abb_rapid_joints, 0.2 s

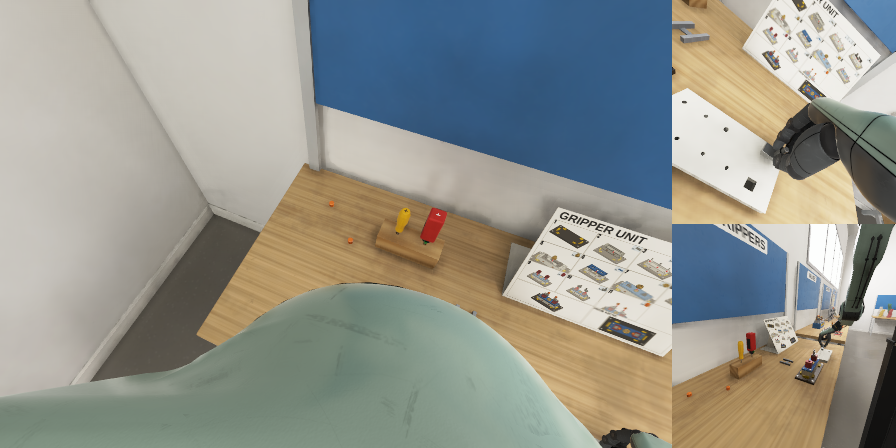R joints 93 34 48 38 -79 -90, 173 -592 62, 0 0 -100, 99 -17 0, 4, tips 20 43 148, 31 68 150, 8 66 150, -14 50 68. Torso joints 828. Base. Camera 95 15 942, 49 12 -86, 24 -97 0
MoveAbsJ [93.1,34.0,47.9,37.6,-79.5,-89.9], vmax, fine, tool0;
g_MoveTo 4.1;
Set_thumb [19.9,43.4,148.2];
Set_index [30.7,67.6,150.3];
Set_middle [7.8,65.6,149.6];
Set_ring [-13.5,50.2,68.5];
Set_torso [827.7];
Set_base [0.0,0.0,0.0];

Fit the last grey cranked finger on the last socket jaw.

MoveAbsJ [93.2,31.7,55.0,37.2,-83.4,-87.0], vmax, fine, tool0;
g_MoveTo 0.0;
Set_thumb [20.4,52.4,145.9];
Set_index [29.7,61.7,148.1];
Set_middle [7.8,61.8,147.8];
Set_ring [-13.5,51.0,67.4];
Set_base [0.1,0.0,0.0];
